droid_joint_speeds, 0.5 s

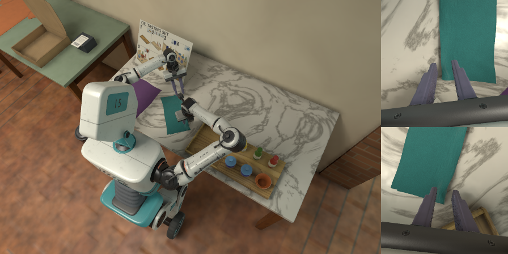R joints 128 38 -121 120 -72 57 24, 416 -100 67, 17 21 -96, 75 -66 -1, 31. L joints 96 4 -87 38 -73 98 -96, 573 37 69, -17 -21 -96, -74 67 -2, 30. Torso joints 225. Base. Camera -157 -509 1246, 40 28 -87, 47 -88 -6

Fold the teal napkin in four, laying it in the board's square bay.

[-0.31, -0.07, 0.24, -0.44, 0.31, 0.14, -1.27, 0.38, -0.05, 0.74, 0.06, 1.36, 0.00, -0.55, 1.44, 0.34, -0.001, 0.000, 0.000, 0.000]
